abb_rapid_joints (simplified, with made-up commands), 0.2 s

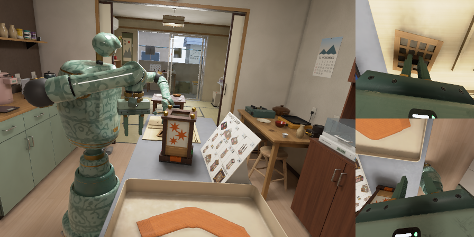R joints 118 75 -96 105 -127 129 43, 419 -418 1120, 0 0 -100, -86 -51 0, 40. L joints 101 47 -123 112 -118 71 -136, 420 235 878, 0 -1 -100, 4 100 -1, 15. Torso joints 345. Base. Camera 669 -1091 1405, -12 95 -30, 99 15 7
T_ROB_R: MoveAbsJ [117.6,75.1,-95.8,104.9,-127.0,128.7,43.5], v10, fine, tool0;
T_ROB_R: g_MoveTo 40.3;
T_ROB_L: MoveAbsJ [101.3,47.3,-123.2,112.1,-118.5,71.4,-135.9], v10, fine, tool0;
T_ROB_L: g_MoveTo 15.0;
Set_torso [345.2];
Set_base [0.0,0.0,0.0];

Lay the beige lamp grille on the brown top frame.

T_ROB_L: MoveAbsJ [101.6,47.4,-123.2,112.2,-118.2,71.6,-136.1], v10, fine, tool0;
T_ROB_L: g_MoveTo 8.1;
Set_base [0.0,0.1,0.0];
